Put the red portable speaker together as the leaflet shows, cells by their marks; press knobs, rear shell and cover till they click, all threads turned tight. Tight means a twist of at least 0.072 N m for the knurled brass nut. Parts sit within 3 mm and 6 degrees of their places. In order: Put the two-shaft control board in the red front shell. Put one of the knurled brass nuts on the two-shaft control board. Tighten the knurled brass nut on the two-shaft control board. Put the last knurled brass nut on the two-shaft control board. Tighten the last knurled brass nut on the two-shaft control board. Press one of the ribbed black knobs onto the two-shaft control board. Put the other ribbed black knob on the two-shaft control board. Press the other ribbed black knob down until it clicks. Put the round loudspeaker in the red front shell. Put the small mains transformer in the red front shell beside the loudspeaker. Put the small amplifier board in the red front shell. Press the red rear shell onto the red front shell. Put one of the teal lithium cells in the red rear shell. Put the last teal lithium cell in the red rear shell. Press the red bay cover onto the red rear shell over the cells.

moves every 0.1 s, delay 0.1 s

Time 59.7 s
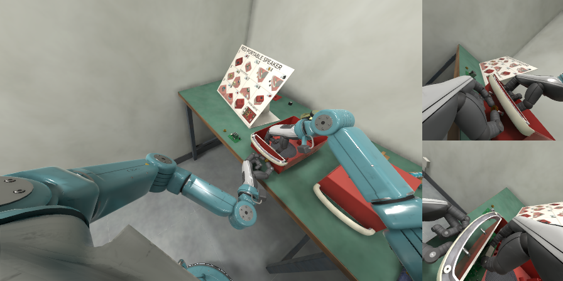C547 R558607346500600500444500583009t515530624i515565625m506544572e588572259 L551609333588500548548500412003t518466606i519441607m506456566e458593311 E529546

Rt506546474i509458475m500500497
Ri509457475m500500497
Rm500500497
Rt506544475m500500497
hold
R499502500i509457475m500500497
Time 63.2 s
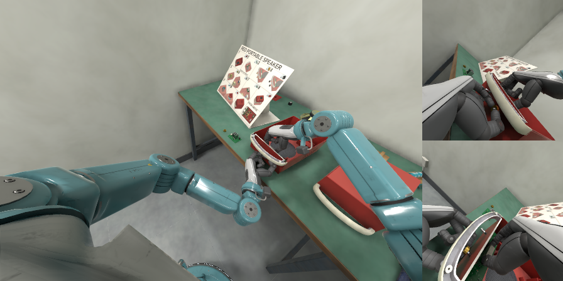C547 R558607346500600501444499583009t514531624i515565625m507545563e588573259 L554609336587500549549500413003t519466606i519441607m506455563e461593311 E529546

L504500503e505497502
L504500503
hold
hold
hold
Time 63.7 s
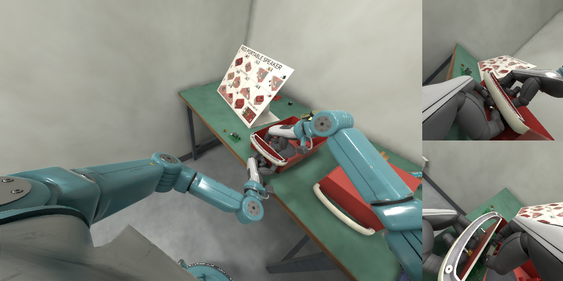C547 R558607346500600501444499583009t514531624i515565625m507545563e588573259 L556609337587500549549500413003t519466606i519442607m506455563e463592311 E529546

hold
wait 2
R497512498499500500500
R497512498499501500500
R497511498 Lt499497499
hold
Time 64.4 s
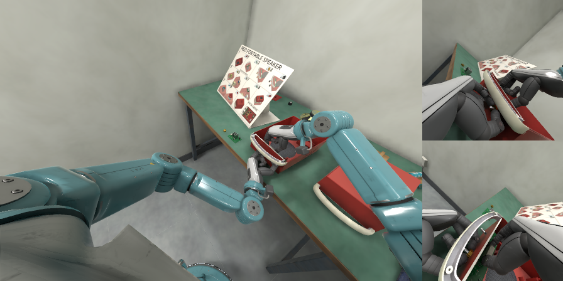C547 R558607346501600501445499584009t514531624i515565625m507545563e588573259 L556609337587500549549500413003t519466606i519442607m506455563e463592311 E529546

R496511498498500500500
hold
hold
R497511497499500501500 Li500503499
Lt500499500i500501500
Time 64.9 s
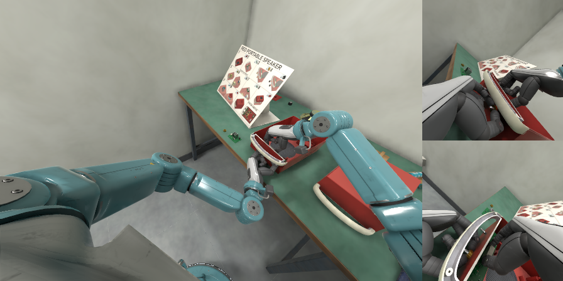C547 R557607346501600501446500584009t514531624i515565625m507545563e588573259 L556609337587500549549500413003t518466606i519442607m506455563e463592311 E529546

Lt500501500i500499500
Lt500502500i500499500
Rt508544475 Lt500503500i500498499
Lt500503500i500498500
Lt500503500i500497500
